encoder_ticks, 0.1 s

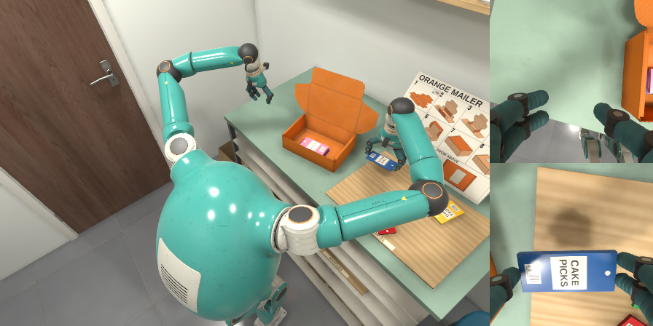R joints 101 68 -62 87 -86 98 -43, 563 -262 92, 0 1 -100, -7 -100 -1, 96, tips 0 -61 146, 12 53 146, -12 52 146. L joints 128 83 -85 107 -77 87 -39, 513 254 187, 21 -1 -98, -2 -100 0, 45, tips 0 31 146, 12 -31 146, -12 -31 147. Torso joints 412. Base. Camera -252 -439 979, 43 50 -75, 65 -75 -12
3198,2820,1339,3036,1071,3159,1557,96,0,-61,146,12,53,146,-12,52,146,3503,2992,1087,3267,1176,3036,1604,45,0,31,146,12,-31,146,-12,-31,147,412,0,0,2048

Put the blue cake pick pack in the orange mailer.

3234,2783,1344,3032,1080,3190,1594,81,0,-56,146,12,49,147,-12,48,146,3503,2992,1086,3266,1176,3035,1603,46,0,31,145,12,-31,146,-12,-30,147,412,0,0,2048
